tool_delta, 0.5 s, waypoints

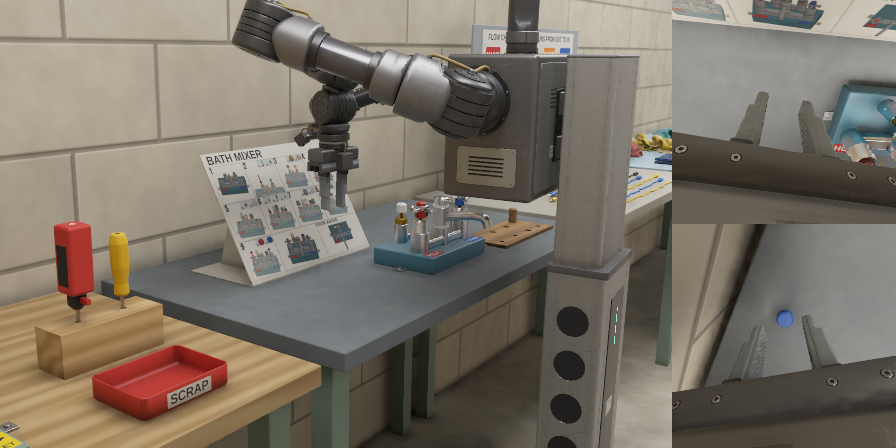R -36 435 2089, 0 100 0, 100 0 7, 39. L -4 323 1642, 0 100 1, 72 0 70, 34. Base. Camera 1304, 0 22 98, 100 -1 0

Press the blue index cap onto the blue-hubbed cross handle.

R497499530 L500500500500500500500 B500500500
